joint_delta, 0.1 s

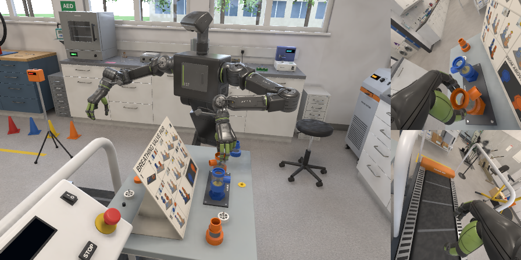R joints 21 68 -14 120 -128 78 -137, 454 -363 181, 1 3 -100, 99 -15 1, 64, tips 15 7 124, 24 86 126, 6 86 125, -10 41 66, -22 39 59. L joints 69 68 -81 131 41 -96 103, 407 317 133, -1 1 -100, -75 -66 0, 45, tips 15 -16 125, 24 -76 126, 6 -75 126, -10 -40 66, -21 -39 59. Torso joints 460. Base. Camera 1289 674 692, -79 -44 -43, -50 87 3

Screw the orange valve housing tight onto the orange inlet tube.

R500500500501500500501499t500500500i500500500m500500500r500500500l500500500 L495543500510495593401484t500487498i499505499m500505498r500500498l500500498 B500500500
